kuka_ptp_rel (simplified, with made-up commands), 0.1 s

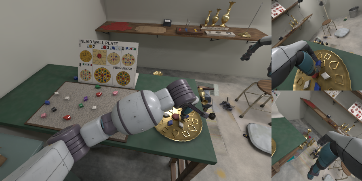R joints 56 91 -21 102 -95 64 -167, 643 -613 1140, 0 0 -100, 100 0 0, 119, tips 21 -13 152, 30 130 154, 6 130 155. L joints 75 4 -69 104 30 -81 34, 574 -306 909, 2 -2 -100, -67 74 -3, 6, tips 21 -40 153, 24 -76 154, 9 -55 79. Torso joints 467. Base. Camera 206 -10 1433, 74 -8 -67, -11 -99 0

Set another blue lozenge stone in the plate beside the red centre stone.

R: PTP_REL {A1 -0.02, A2 0.03, A3 -0.03, A4 -0.03, A5 0.05, A6 -0.06, A7 -0.04}
L: PTP_REL {A1 -0.08, A2 -0.20, A3 -0.14, A4 -0.18, A5 -0.19, A6 0.06, A7 0.08}
L: GRIP(0.0)
